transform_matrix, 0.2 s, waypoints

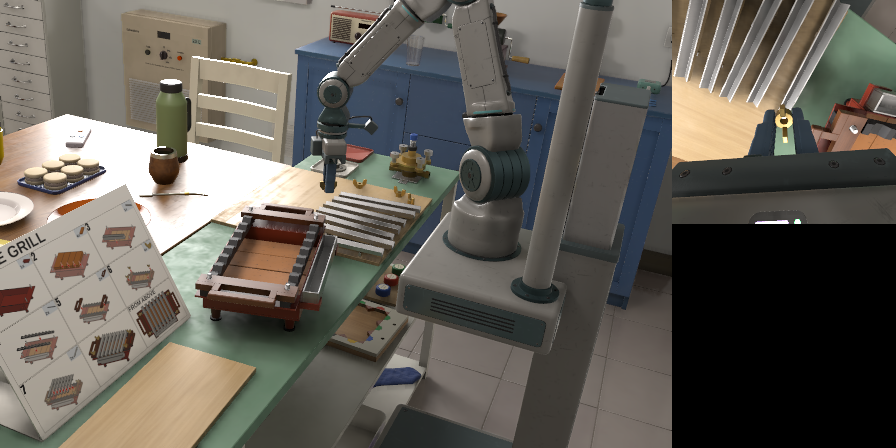R 432 -34 154, 0 0 -100, -56 83 0, 18. Base. Camera -164 1429 802, 33 -84 -43, -92 -39 7
matrix: -0.829 -0.559 -0.003 0.432 -0.559 0.829 -0.001 -0.034 0.003 0.001 -1.000 0.154; gripper: 0.018
base: 0.000 0.000 0.000

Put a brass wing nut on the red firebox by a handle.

matrix: -0.757 -0.654 0.004 0.437 -0.654 0.757 0.003 0.025 -0.005 0.000 -1.000 0.161; gripper: 0.000
